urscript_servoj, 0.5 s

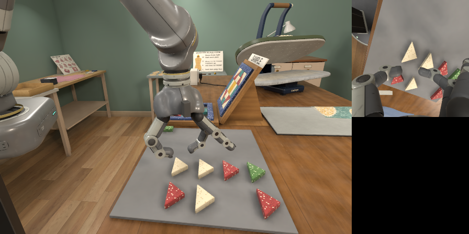R joints 18 23 -6 117 -8 46 -37, 499 -185 70, 2 0 -100, 100 -1 2, 37, tips 0 -31 158, 30 125 157, 0 29 160, -30 123 159. Torso joints 791. Base. Camera 365 -609 340, 26 89 -36, 95 -30 -4
servoj([0.3143, 0.3950, -0.0991, 2.0384, -0.1447, 0.8048, -0.6507])
rq_move(193)
set_thumb([0.000, -0.031, 0.158])
set_index([0.030, 0.125, 0.157])
set_middle([0.000, 0.029, 0.160])
set_ring([-0.030, 0.123, 0.159])
set_torso([0.791])
set_base([0.000, 0.000, 0.0000])

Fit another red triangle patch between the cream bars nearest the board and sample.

servoj([0.3437, 0.4118, -0.1318, 2.0462, -0.1147, 0.7786, -0.6025])
rq_move(194)
set_index([0.030, 0.125, 0.156])
set_ring([-0.030, 0.125, 0.157])
set_base([0.000, 0.000, 0.0001])
